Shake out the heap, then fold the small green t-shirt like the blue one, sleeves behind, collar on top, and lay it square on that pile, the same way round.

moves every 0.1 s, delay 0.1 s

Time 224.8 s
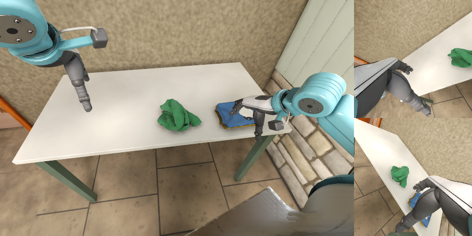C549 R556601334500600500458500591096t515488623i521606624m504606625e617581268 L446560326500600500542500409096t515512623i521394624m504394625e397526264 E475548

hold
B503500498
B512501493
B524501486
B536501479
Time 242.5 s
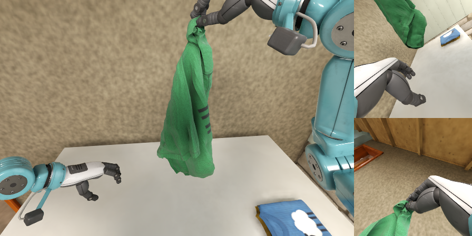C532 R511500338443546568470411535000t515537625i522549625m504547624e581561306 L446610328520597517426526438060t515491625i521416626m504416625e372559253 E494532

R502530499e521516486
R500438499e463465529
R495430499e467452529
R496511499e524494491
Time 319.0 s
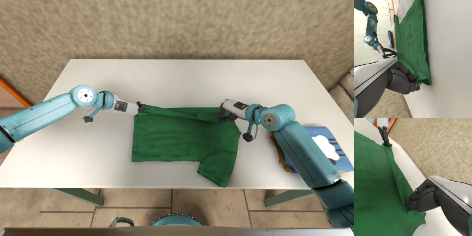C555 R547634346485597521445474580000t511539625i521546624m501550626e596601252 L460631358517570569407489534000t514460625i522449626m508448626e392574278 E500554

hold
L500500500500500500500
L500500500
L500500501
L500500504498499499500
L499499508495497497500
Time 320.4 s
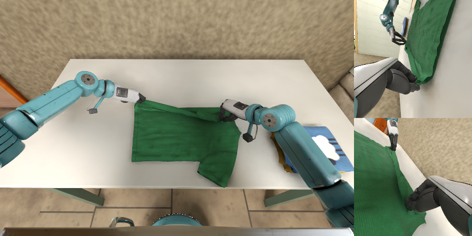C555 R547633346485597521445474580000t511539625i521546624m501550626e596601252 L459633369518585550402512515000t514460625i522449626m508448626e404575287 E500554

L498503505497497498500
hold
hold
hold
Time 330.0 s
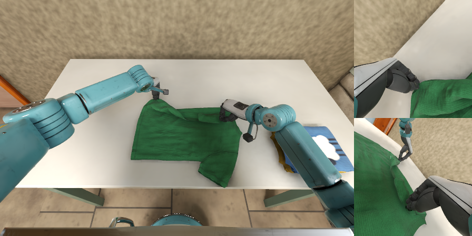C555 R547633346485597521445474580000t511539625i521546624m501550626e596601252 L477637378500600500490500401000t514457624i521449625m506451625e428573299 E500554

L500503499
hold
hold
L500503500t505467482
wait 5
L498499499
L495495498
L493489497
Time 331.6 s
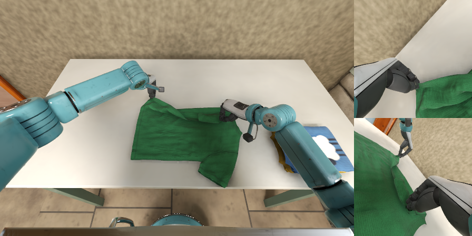C555 R547633345485597521445474580000t511539625i521546624m501550626e596601252 L472632376499600500489500401000t515456624i521448625m506452625e421571298 E500554

L479492482500506500500
L485496482500509499500
L490499481500511499500
L494500480501513500500
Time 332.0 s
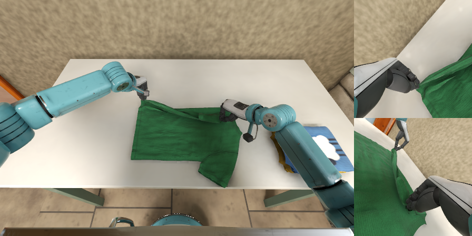C555 R547633345485597521445474580000t511539625i521546624m501550626e596601252 L464628368500600500480500402000t515456624i521448625m506452625e408570293 E500554

L497500480501514500500
L498501481501515499500e482494490
L499502482501515499500e484494491
L500505484502515499500e487497492
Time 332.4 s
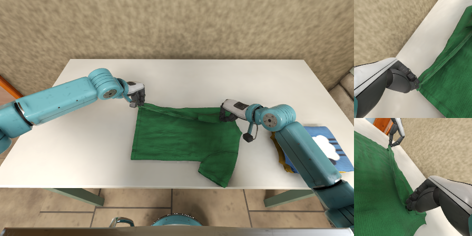C555 R547633346485597521445474580000t511539625i521546624m501550626e596601252 L462628360501600502460502408000t515456624i521448625m506452625e399569288 E500554

L500510486501514499500
Ri497479488 L500512489501512499500
L500512491501510499500
L500510494500508499500
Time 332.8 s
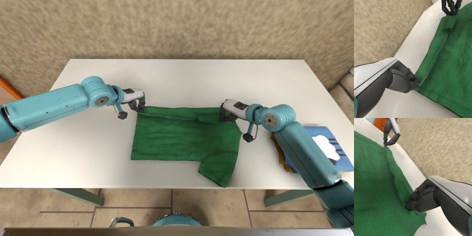C555 R547633345485597521445474580000t511539625i521546624m501550626e596601252 L462631354503600505442505419000t515456624i521448625m506452625e394568284 E500554

L500507496500506499500
hold
hold
hold
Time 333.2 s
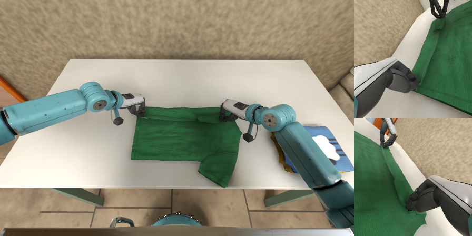C555 R547633345485597521445474580000t511539625i521546624m501550626e596601252 L462635352504600505435506424000t515456624i521449625m506452625e393569283 E500554

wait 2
Rt507531486i498486492m503491495 Lt504475487i498516492m499507495
Rt505510495i500504500m502503498 Lt502496497i499501498m498494499
Rt504491499i500518501m502515500 Lt501514500i500487501m500485500
Rt504486500i500519502 Lt500519500i499484500m500486500
Rt504484500i499520500m502515500 Lt501520501i499485500m500483501
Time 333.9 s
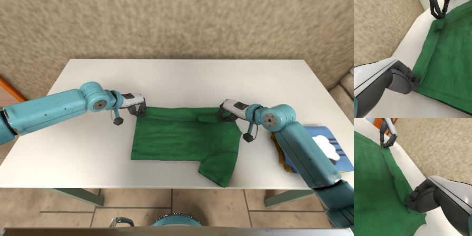C555 R547633345485597521445474580000t512539624i521552625m503556625e596601252 L462635352504600505435506424000t515458623i522445625m504446624e393569284 E500554

Rt501491500i500510500m501507500 Lt500510501i499493500m499491501
Rt500498500i500503500m501502500 Lt500503501m499495501
Rm500499500 Lt500499500i500501500
Ri500498500 Lm500501500
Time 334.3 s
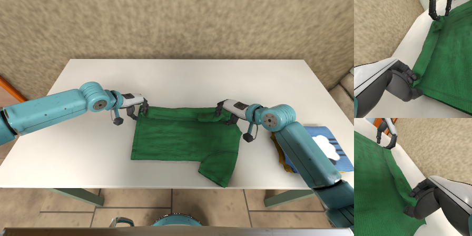C555 R547633345485597521445474580028t516525624i521569625m504568625e596601252 L462635352504600505435506424028t515475625i521432626m504432625e393569284 E500554

hold
hold
R500493500 L500494499
R500485499 L499487498
R500478497 L498481497
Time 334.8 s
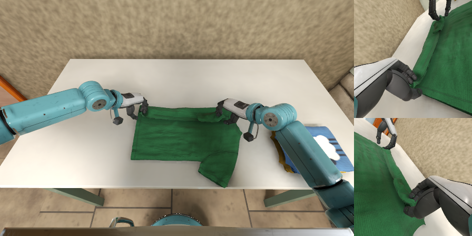C555 R547631345485597521445474580026t515526624i521567625m504568625e596601252 L462633351504600505435506424026t515474624i521432625m504433625e393568283 E500554

R500476495 L497480494
R500482490499497499500 L498485489500497500500
R499491483497494497500 L498491484499494501500
R498496474496492496500 L500496476498492501500
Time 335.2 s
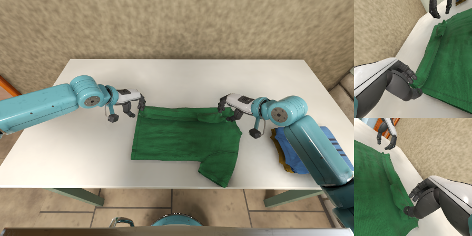C555 R547623342486597519443476578026t515526624i521567625m504568625e599599252 L461626348504600505438506422026t515474624i521432625m504433625e390566282 E500554

R498497465496492496500 L501498470498491501500
R497498457496491496500 L503498465499491501500
R496499453495491496500 L504498462499491501500
R496499452495492497500 L504499462498491501500e493503489
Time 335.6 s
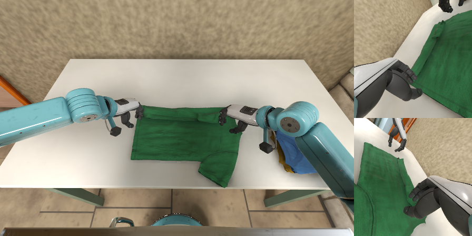C555 R546622326490599512432484571026t515526624i521567625m504568625e605596247 L461625334502600503449503414026t515474624i521432625m504433625e386567276 E500554

R496499452496492497500 L503500463498491501500
R497500456496491496500e512492480 L503500465498491501500
R497503460496491496500 L503502468498491501500
R497510464496492497500 L502508471499491500500
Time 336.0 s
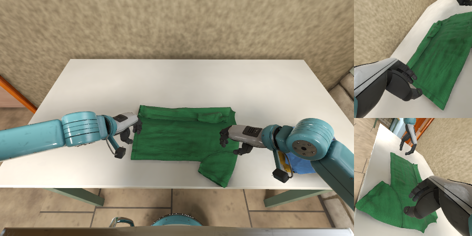C555 R544622305494600506423492563026t515526624i521567625m504568625e612593237 L463624319500600501461501408026t515474624i521432625m504433625e383570272 E500554

R497517467497492497500 L502514474500491500500
R498520472498493497500 L501517478500492500500
R499520477498494497500 L501516483499493500500
R499517484498496498500 L501513487499495500500
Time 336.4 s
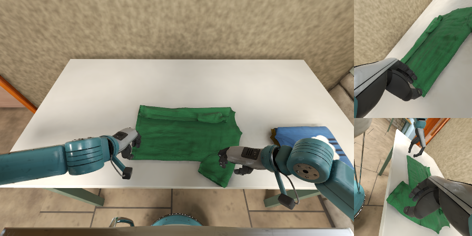C555 R543629292499600502416498554026t515526624i521567625m504568625e615590230 L463630308500600501473501404026t515474624i521432625m504433625e384576267 E500554

R499512489499497499500 L501510491500496500500
R500507494
L500502499
L500500500
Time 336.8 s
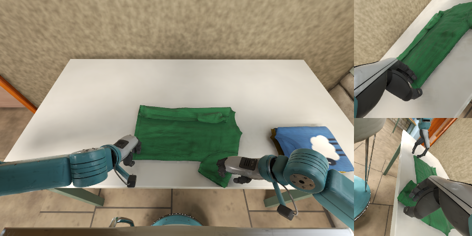C555 R543634287500600500414500551026t515526624i521567625m504568625e615589226 L463634305500600500478500402026t515474624i521432625m504433625e386579265 E500554

hold
L500500500
R500501500 L500501500
R500502500 L500503500
R499503500 L500504500
R499503500 L500503500
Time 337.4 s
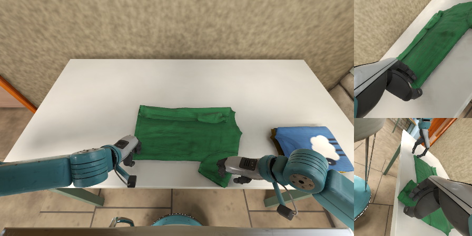C555 R543634287500600500414500551026t515526624i521567625m504568625e615589226 L463634305500600500478500402026t515474624i521432625m504433625e386580265 E500554

R500503500 L500503500
R500503500 L500503500
R500503500 L500503500
R500503500 L500503500
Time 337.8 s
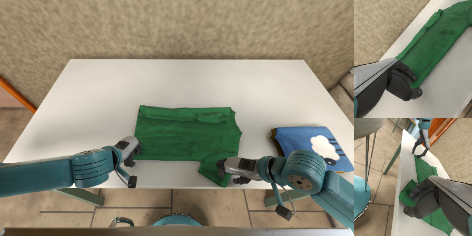C555 R543635287500600500414500551026t515526624i521567625m504568625e615590226 L463636305500600500478500402026t515474624i521432625m504433625e386580264 E500554

R500503500 L500503500
R500503500 L500503500
R500503500 L500503500
R500504500 L500504500
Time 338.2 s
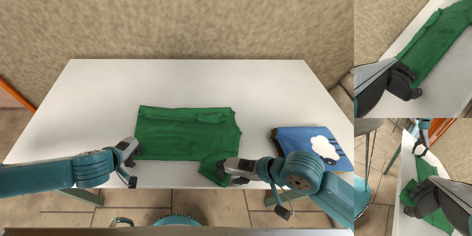C555 R543637288500600500414500551026t515526624i521567625m504568625e614590226 L463637305500600500478500402026t515474624i521432625m504433625e386580264 E500554

R500504500 L500504500
R500500500 L500500500
hold
hold
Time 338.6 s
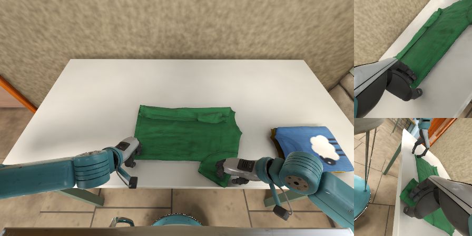C555 R543637288500600501414499551026t515526624i521567625m504567625e614590226 L463637305501600501478501402026t515474624i521433625m504433625e386581264 E500554

Ri500501501 Li501500500
Rm500501501
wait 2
Rt500504500i500495500m500496500 Lt500497500i500503500m500503500
Rt500505500i500493500m500495500 Lt500496500i500504500m500504500
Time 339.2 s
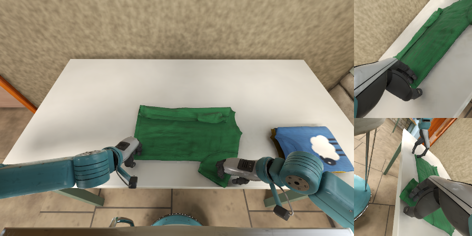C555 R543637288500600501414500551026t515526624i521567626m504567625e614590226 L463637305500600500478501402026t515474624i522433625m504433625e386581264 E500554

Rm500495500 Lt500496500i500505500m500505500
Rt500504500i500493499m500495500 L500500499t500496500i500505500m500505500
Rt500504500i500493499m500495500 Lt499496500i500505500m500505500
Rt500504500i500494500m500495500 Li500505500m500505500
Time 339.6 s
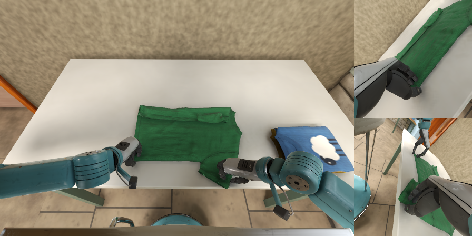C555 R543637288500600501414500551013t516532624i521559626m504561625e614590226 L463637305500600500478501402015t516469624i522438625m504439625e386581264 E500554

Rt500504500i500495500m500495500 Lt500496500i500505500m500505500
R501502500t499505500i500495500m500495500 Lt500496500i500505500m500505500
Rt499505500i500494499m500495500 Lt500496500i500505500m500505500
Rt500505500i500494499m500495500 Lt500496500i500506500m500505500
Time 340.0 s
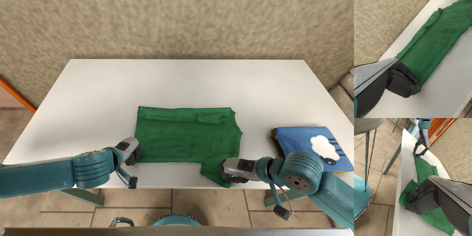C555 R543637288500600501414499551003t515536625i521553626m504555625e614590226 L463637305500600500478501402005t515465624i522444626m504445625e386581264 E500554

Rt500505500i500495499m500495500 L500501500t500496500i500506500m500505500
R500503499t500506500m500495500 L500502500t500496500i500506499m500505500
Rt500507500m500495500 Lt500496500i499505498m500505500
Rt501507499m500499500 L500502500t500495500
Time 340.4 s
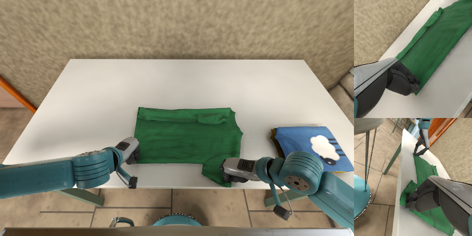C555 R543637288500600501414499551000t514538626i521550625m504550626e614590226 L463637305500600501478501402000t515461625i522450625m504451625e386581264 E500554

Rt502519493i499489495m500495497 L500503500t500494500
R501502500t504531485i497481491m501490494 Lt500492499
Rt505537480i496477488m501487493 Lt501491499i500502500
R500502500 L499503500t502482493i499511496m501505497
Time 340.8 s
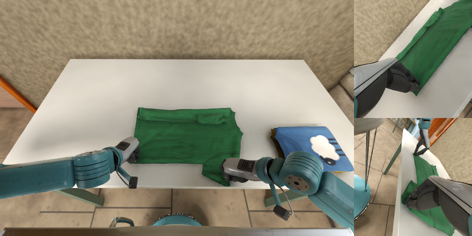C555 R543637288500600501414500551000t514542625i522546624m505550626e614590226 L464637305501600501478501403000t514460626i521452625m504453625e386581264 E500554

L499502500t504470486i498519491m501510495
R500503500 Lt505462480i496525487m501512493
hold
R500502500 Li496524487
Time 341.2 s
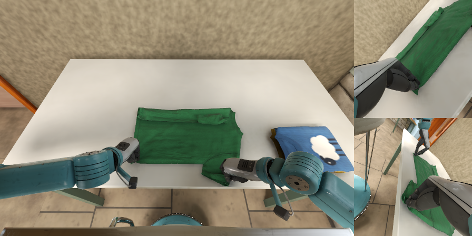C555 R543637288500600501414500551000t513545624i521544624m504550626e614590226 L463637305500600500478500403000t514456625i522452625m505455624e386581264 E500554

Rm501486492 L500502501
R500502500499500500500 Lt506466482
hold
hold
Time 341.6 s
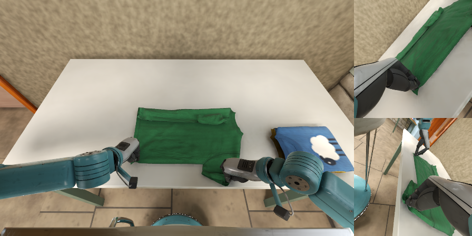C555 R543637288500600500414500551000t512546623i521544623m502551626e614590226 L463637305500600500478500403000t514454624i522453625m504455624e386581264 E500554

L499502500
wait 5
R500498502500502500500 L500500501
R500492505500505500500 L500497502500499501500
R500484507500508500500 L500493503500498501500
R500478509500511500500t507530483 L500490504500497500500
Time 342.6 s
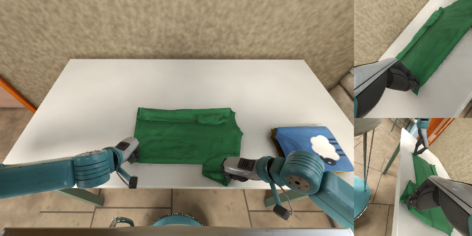C555 R543635288500600500416500554000t512547623i521544623m502551627e614590226 L463637305500600500478500402000t514454624i522453625m504455624e386581264 E500554

R500474512500513500500 L500488505500497500500
R499473515500515500500 L501488506500497500500
R499477516500516500500 L500489507500496500500
R499483517499517500500 L500492508500496500500t502502501i499498501m500495501
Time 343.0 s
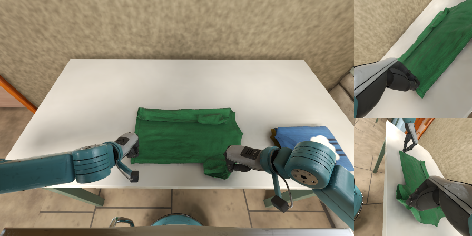C555 R543625293500600500427500569000t512547623i521543623m502551627e611593229 L463632307500600500483500402000t514454624i522453625m504455624e387580266 E500554

R500486519499517500500 L500494508500496500500t502502500i499497501
R499487519500517499500 L500495508500496500500t501502500
R499488519501517499500 L500496509500497500500
R499489519501517500500 L500496509500497500500t501495498i499505498m500499500
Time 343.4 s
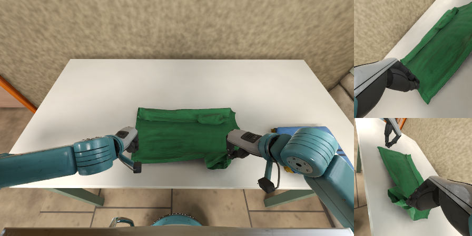C555 R543618301500600499447501585000t512547623i521543623m502551627e603599236 L463629310500600500489500401000t515457625i521448626m504452625e389581268 E500554

R500491521500517500500 L500496509500496500500t501496498i500504498
R500492522500516500500 L500497509500496500500t500499499i500502499m499498501
R500494522500516500500 L499498510500496500500t500499499m499498501
R500496522500517499500 L500499510500497500500t500498499i500503499
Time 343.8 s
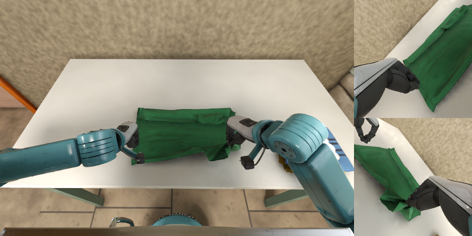C555 R542614310500600500470500596000t512547623i521543623m502551627e594604245 L463627314500600500494500400000t515456624i522448626m504452624e391581270 E500554

R499498523500517499500 L500499510500497500500
R499499523501517500500 L500500510500496500500
R500502524501516500500 L500501510500496500500e505499506
R500505525500516500500 L499502511500496500500m500499500e504499506
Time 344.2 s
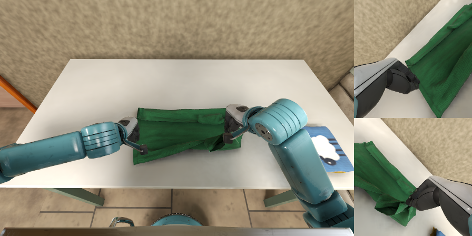C555 R542613320500600499496501600000t512547623i521543623m502551627e585606253 L463627319500600500500500400000t514457624i522448626m504451625e393581272 E500554

R499508527500517500500 L500503511500496500500e505501505
R499510527501517499500 L500504511500496500500
R500511526501517499500 L500504511500496500500t500498499i499502499
R500512525500517500500e486496515 L500505510501496500500
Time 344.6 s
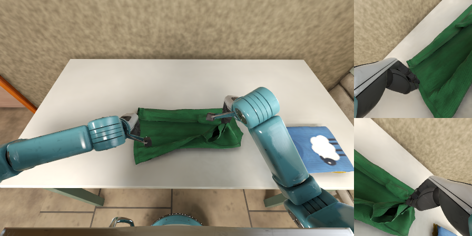C555 R542616331500600499521501598000t512547623i521543623m502551627e577606260 L463628323500600499506499400000t514457624i522448626m504451624e395581275 E500554

R499513523500516500500e491494517 L500505510501496500500
R499514521501516500500e489495514 L499506509500497500500
R499516519501517500500 L500507509500497500500
R500518517501516500500 L500508508500497500500i500502500
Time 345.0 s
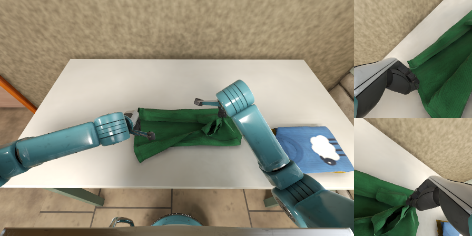C555 R542622342500600499545501589000t512548622i521543623m502551627e571604267 L463631328500600500511500401000t514457623i522448626m504451624e397583276 E500554

R500519514500514500500 L500509506500497500500
R500517511500512500500 L500508505
R500512508501509500500 L500506503500499500500i500502499
R500509504501506500500 L500504502500499500500
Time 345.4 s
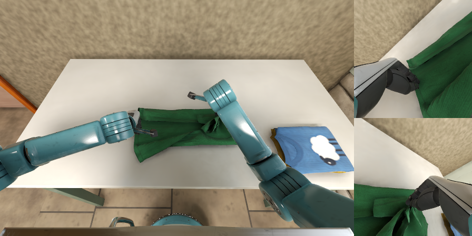C555 R542629348500600499563501578000t512548622i521543623m502551626e564603270 L463634331500600500515500401000t514457623i522448626m504451624e399584276 E500554

R500505502500503500500 Lt500499499
hold
hold
hold
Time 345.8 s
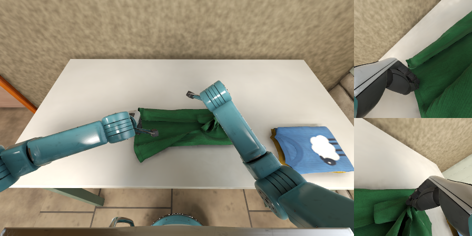C555 R542632349500600499567500574000t512548622i521543623m502551627e562602270 L463635331500600500516500401000t514457623i522448626m504451624e400585276 E500554

hold
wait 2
L500494499500501500500t500499500i500500499m500499501
L500487497500502500500t500507501i501493501m500492501
L500483494500504500500t500517501i501484501m499483502
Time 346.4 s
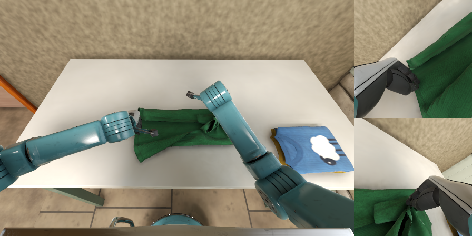C555 R542632349500600499567500574000t512548622i521543623m502551627e562603270 L463633331500600500515500401000t514457623i522448625m504450625e400584276 E500554

L501483489500506500500t500520501i500483501m500482501
L504487479500511500500i499487500m501487500
L508492469500516500500t500507500e485493492
L510496463500518500500e485494490
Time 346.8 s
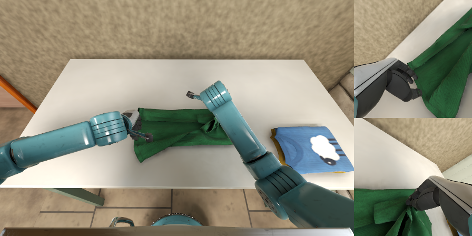C555 R542632349500600499567500574000t512548622i521543623m502551627e562603270 L464627324500600500502500400030t514476624i522431626m504432626e396582275 E500554

L510500463500517500500t501500500e488497489
L509507469499513500500i499501499
L507513478499509500500
L505515485500506500500t500499500
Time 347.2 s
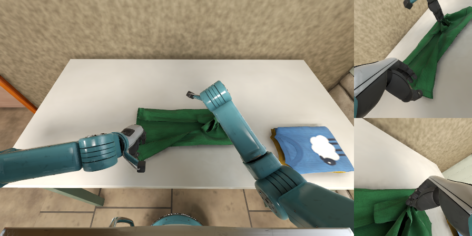C555 R542632349500600499567500574000t512548622i521543623m502551627e562603270 L468628310500600500480500402032t515477624i522430626m504430626e391581271 E500554

L503512490500504500500t500499500
L501507495
hold
hold
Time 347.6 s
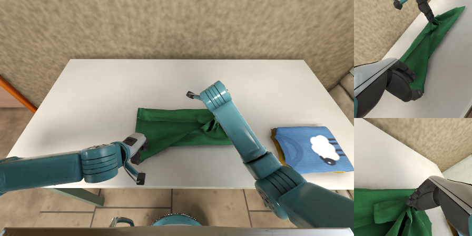C555 R542632349500600499567500574000t512548622i521543623m502551627e562603270 L469633306499600500475500403031t515476624i521430625m504430626e391583268 E500554

hold
L500501500
L500503501
L501504502
L501504502
L501504502
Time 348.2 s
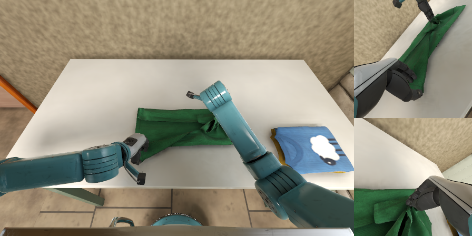C555 R542632349500600499567500574000t512548622i521543623m502551627e562603270 L469634306499600500475500403030t515476624i521430625m504430626e391583268 E500554

L501504502
L500503501
L500503501
L500504501
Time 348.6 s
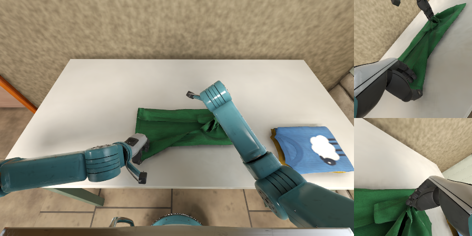C555 R542632349500600499567500574000t512548622i521543623m502551627e562603270 L470635307500600500475500403030t515476624i521430625m504430626e391583268 E500554

L500504500
L500504500
L500504500
L500504500
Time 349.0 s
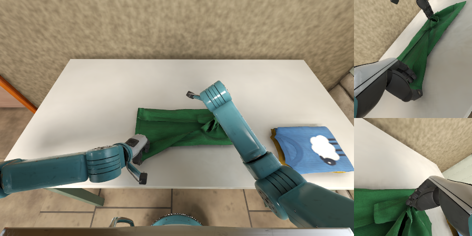C555 R542632349500600499567500574000t512548622i521543623m502551627e562603270 L470637307499600500475500403030t515476624i521430625m504430626e391584268 E500554

L500500500
hold
hold
Lm499500500
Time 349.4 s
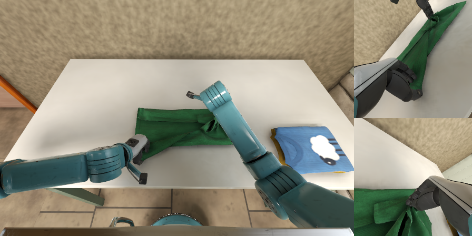C555 R542632349500600499567500574000t512548622i521543623m502551627e562603270 L470637307499600500475500403030t515476624i521431625m504431625e392584268 E500554

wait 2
Lt500499500i500501500m500502500
L500501499t500495500i500504500m500505500
L500502499
L500503500i500504500m500505500
Lt500496500i500504500m500505500
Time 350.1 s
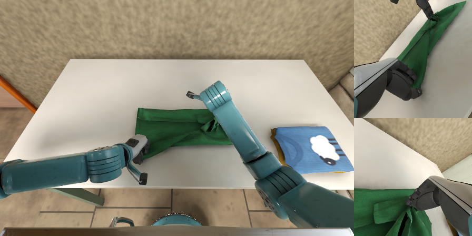C555 R542632349500600499567500574000t512548622i521543623m502551627e562603270 L470637307500600501475501403023t515472624i521434625m504435625e392584268 E500554

Lt500496500i500504500m500505500
L499503499t500496500i500504500m500505500
Lt500496500i500504500m500505500
L499503498499500500500t500496500i500504500m500505500
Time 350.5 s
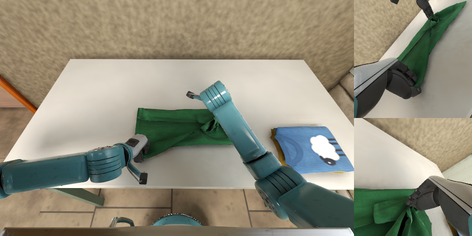C555 R542632349500600499567500574000t512548622i521543623m502551627e562603270 L470637308500600501475501403013t515468624i521438625m504441625e392584268 E500554

L499504498t500496500i500504500m500505500
Lt500496500i500504500m500505500
L499503499t500496500i500504500m500505500
Lt500496500i500504500m500505500
